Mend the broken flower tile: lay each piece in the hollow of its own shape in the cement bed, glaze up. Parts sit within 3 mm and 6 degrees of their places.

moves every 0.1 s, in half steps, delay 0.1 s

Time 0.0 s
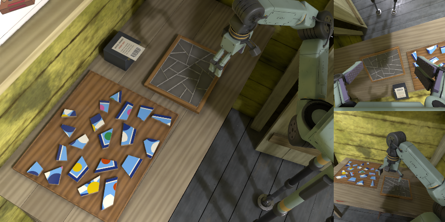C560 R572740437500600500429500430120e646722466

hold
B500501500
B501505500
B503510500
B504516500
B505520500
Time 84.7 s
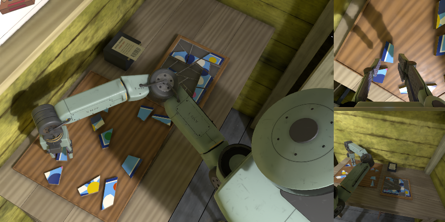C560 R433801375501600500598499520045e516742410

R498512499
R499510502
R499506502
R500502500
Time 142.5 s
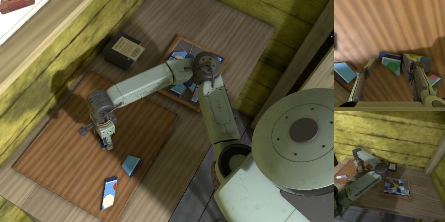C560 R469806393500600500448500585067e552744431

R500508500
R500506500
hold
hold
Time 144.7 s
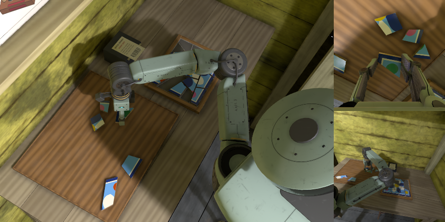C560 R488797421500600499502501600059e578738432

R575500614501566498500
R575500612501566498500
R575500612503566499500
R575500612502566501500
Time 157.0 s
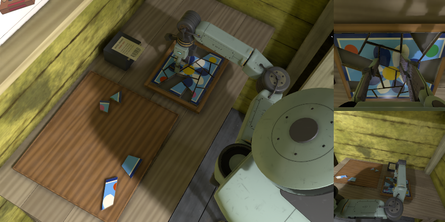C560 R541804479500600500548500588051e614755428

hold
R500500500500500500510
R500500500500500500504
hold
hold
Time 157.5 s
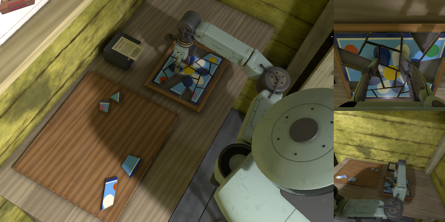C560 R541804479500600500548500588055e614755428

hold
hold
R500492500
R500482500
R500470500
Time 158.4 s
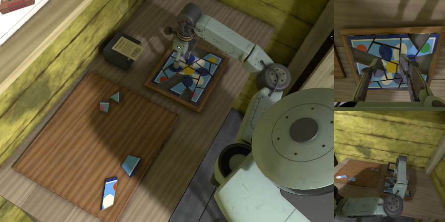C560 R537789476500600500554500584052e610747428

R403452441500546500500
R386470430500554500500
R384484429500556500500
R383496431500556500500
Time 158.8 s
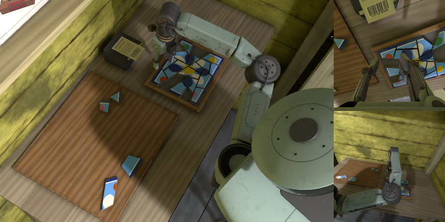C560 R514782462500600500581500558052e596739430

R387504433500554500500
R384512429499556502500
R388522431499556502500
R397540439499550502500
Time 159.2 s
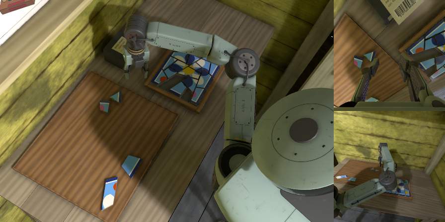C560 R489784447501600500598499521052e577735431

R410560446499542502500
R443568466499528502500
R474564485499514502500
R494548498
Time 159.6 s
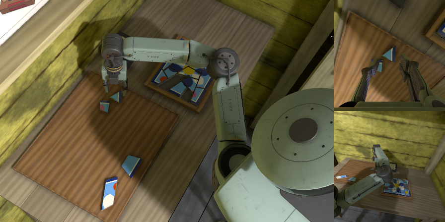C560 R476797439500600500600500499052e566738432

R500532500
R502522501500500500500
R502514501
R500508500
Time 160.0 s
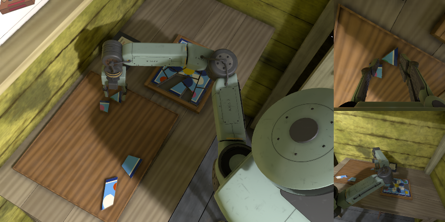C560 R476803439500600500600500499052e566741433

R500504500
hold
hold
R502508501
R502514501
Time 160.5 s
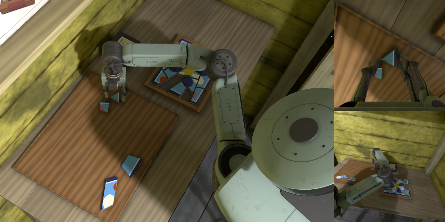C560 R476803439500600500600500499052e566741433

R500516500
R498512499
R498508499
R500504500
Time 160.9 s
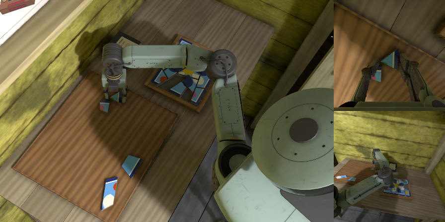C560 R476806439500600500600500499052e566742433

R500502500
R500502500500500500488
hold
R500500500
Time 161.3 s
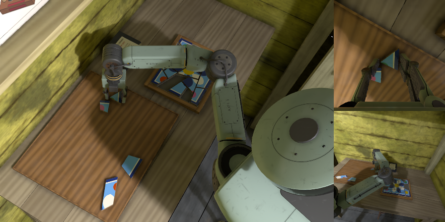C560 R476807439500600500600500499049e566742433

hold
hold
hold
hold
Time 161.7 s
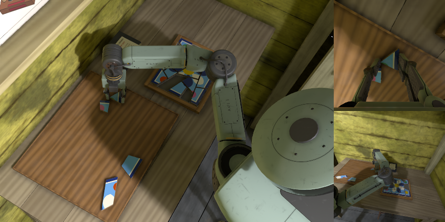C560 R476807439500600500600500499045e566742433

hold
R500492500
R500482500
R500472500
R502460501
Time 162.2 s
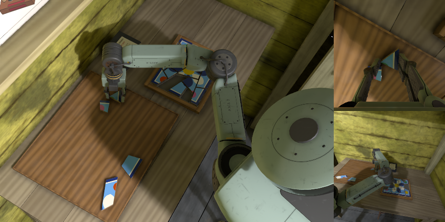C560 R476803439500600500600500499045e566741433

R508438507500492500500
R517420518500480500500e512478492
R534422533500460500500
R553434551500440500500
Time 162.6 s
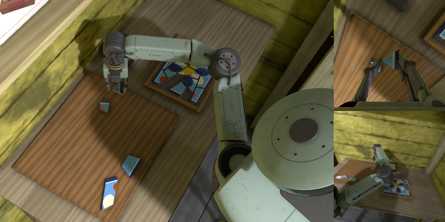C560 R480788443500600500599500515045e569736431

R561454562500428500500
R568466566501422498500
R570478567501420498500
R568486566500420500500
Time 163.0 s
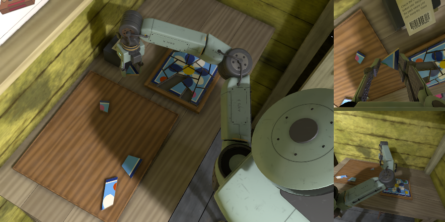C560 R494780457500600500576500565045e579738432

R568492566500418500500
R567494568501418498500
R569496569501418498500
R570498567500418500500
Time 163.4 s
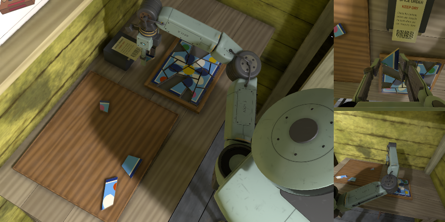C560 R508779471500600499526501596045e586742433

R570502567502416501500
R569504569502416501500e526498495
R568508566501420498500e520492493
R570510567501418498500
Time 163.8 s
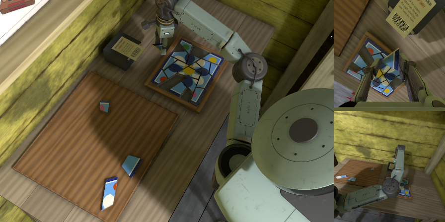C560 R524779486500600500466500594045e592742432

R568520566502420501500
R564530565502422501500
R560548559501428498500
R548562547501442498500
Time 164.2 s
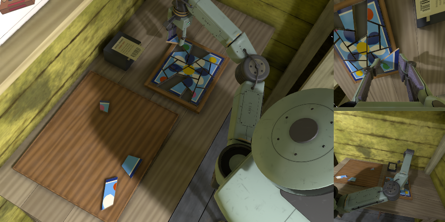C560 R538786500500600499421500562045e594747433

R527566528503464499500
R510558513502484501500
R501540503
R500530500
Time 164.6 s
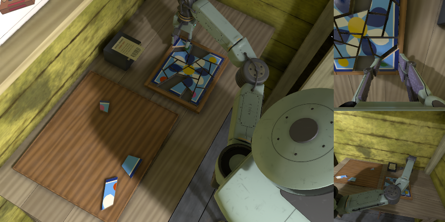C560 R541798504500600500412500548045e596754434

R501520498500500500500
R500512500
R500506500
R498504499
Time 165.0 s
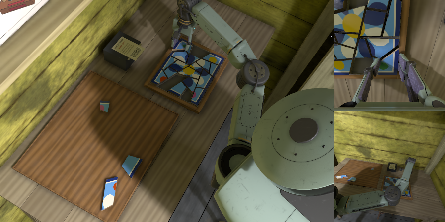C560 R541801504500600500412500548045e597755434

hold
hold
R500500500
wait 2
R500504500
R500510500
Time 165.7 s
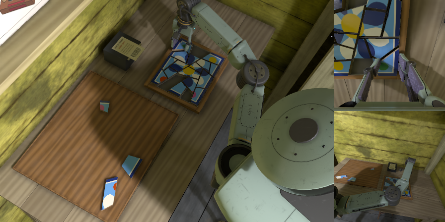C560 R541802504500600500412500548045e597755434

R500510500
R500508500
hold
hold
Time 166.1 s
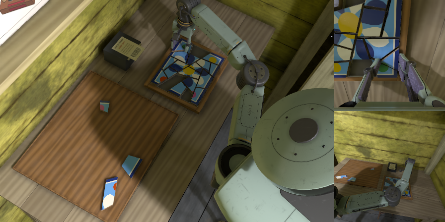C560 R541804504500600500412500548045e597756434

hold
hold
R500500500500500500510
R500500500500500500504
hold
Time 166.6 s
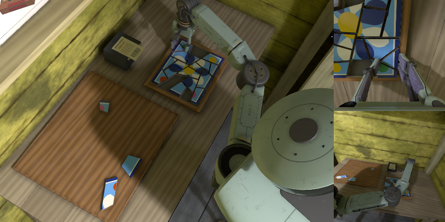C560 R541804504500600500412500548049e597756434

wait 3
R500492500
R500482500
R500470500
R497458497500498500507
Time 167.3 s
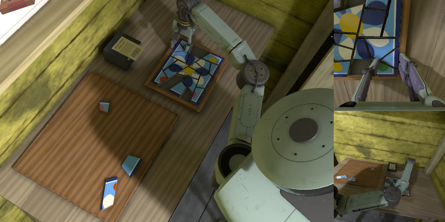C560 R541801504500600500412500548049e597755434

R483442482500488500500
R465430464500476500500
R438436440500462500500
R418452419500450500500e487466495
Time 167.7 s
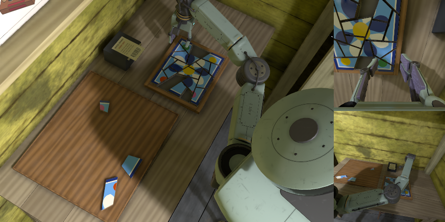C560 R536788498500600501407500537056e595748433

R407470409500442500500e483464495
R408482407498440499500e475474498
R406490408498440499500
R404496407498438499500
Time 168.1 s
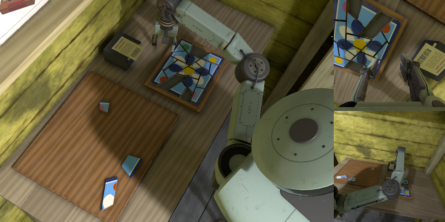C560 R517782479500600501400500495056e590742432

R405498405497438501500
R405502403499440502500
R405506405499440502500
R404510407498440499500
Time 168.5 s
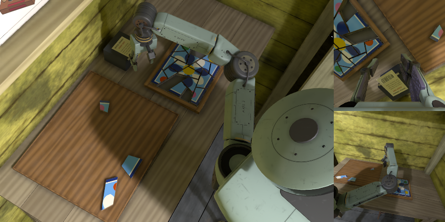C560 R496782458500600501413500451056e578743434

R407516409498440499500
R409526409499442502500
R417542417499448502500
R428556428500454500500
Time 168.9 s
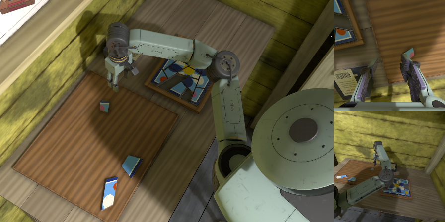C560 R476786438500600500443500418056e562746434

R453560455499470502500
R479558478499486502500
R495544496
R498532499
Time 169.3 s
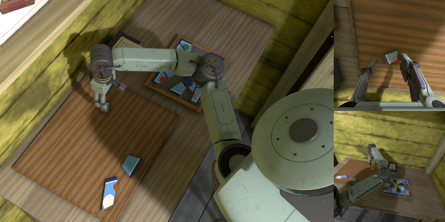C560 R468799430500600500459500409056e557752434

R499520502
R502512501500500500500
R502508501
hold
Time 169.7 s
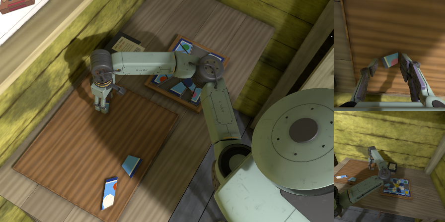C560 R468803430500600500459500409056e557754435

hold
hold
R500508500
R502516501
